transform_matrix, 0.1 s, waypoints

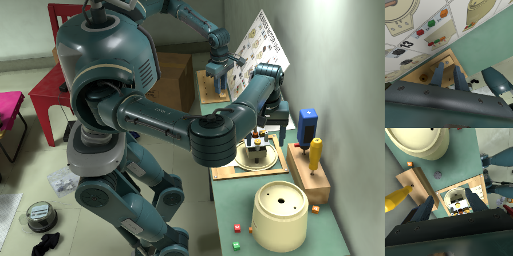R 435 -196 975, 0 0 -100, -98 18 0, 76. L 374 268 852, 0 1 -100, -72 -69 0, 25. Base. Camera 217 -1039 1734, 2 78 -63, 99 -8 -7
right matrix: -0.175 -0.985 0.003 0.435 -0.985 0.175 -0.004 -0.196 0.003 -0.003 -1.000 0.975; gripper: 0.076
left matrix: 0.692 -0.722 0.001 0.374 -0.722 -0.692 0.005 0.268 -0.003 -0.005 -1.000 0.852; gripper: 0.025
base: 0.000 0.000 0.000

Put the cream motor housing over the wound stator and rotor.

right matrix: 0.487 -0.873 0.002 0.435 -0.873 -0.487 -0.010 -0.264 0.009 0.003 -1.000 0.971
left matrix: 0.692 -0.722 0.001 0.373 -0.722 -0.692 0.006 0.268 -0.004 -0.005 -1.000 0.852
